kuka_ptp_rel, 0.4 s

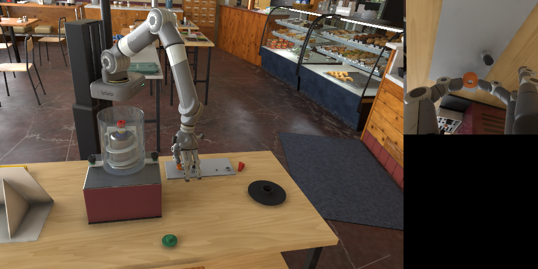R joints 21 49 -13 99 -8 39 4, 515 -322 42, -10 -12 -99, 71 -71 2, 27, tips 0 -27 158, 30 108 170, 0 23 160, -30 108 169. Torso joints 773. Base. Camera 800 -1384 787, -16 87 -47, 97 21 6

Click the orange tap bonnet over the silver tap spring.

PTP_REL {A1 6.40, A2 -13.45, A3 2.42, A4 10.35, A5 -6.17, A6 -0.67, A7 -17.50}
GRIP(12.3)
SET_index({index_x 0.0, index_y -6.5, index_z 2.6})
SET_ring({ring_x 0.0, ring_y -9.8, ring_z 5.0})
